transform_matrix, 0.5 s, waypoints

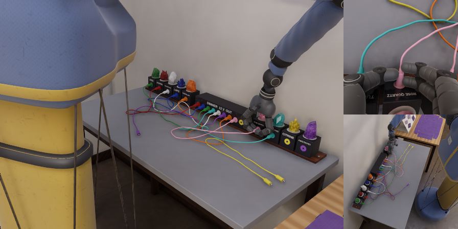R 576 -541 40, 10 17 -98, 43 88 20, 3, tips 0 -15 158, 15 9 160, -15 13 160. Base. Camera -837 -649 723, 86 30 -41, 34 -94 2
matrix: -0.898 0.429 0.097 0.576 0.440 0.881 0.174 -0.541 -0.011 0.199 -0.980 0.040; gripper: 0.003; thumb: 0.000 -0.015 0.158; index: 0.015 0.009 0.160; middle: -0.015 0.013 0.160
base: 0.000 0.000 0.000

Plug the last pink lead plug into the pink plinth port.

matrix: -0.898 0.429 0.097 0.579 0.439 0.881 0.175 -0.542 -0.010 0.200 -0.980 0.041; gripper: 0.017; thumb: 0.000 -0.021 0.159; index: 0.015 0.020 0.160; middle: -0.015 0.020 0.160
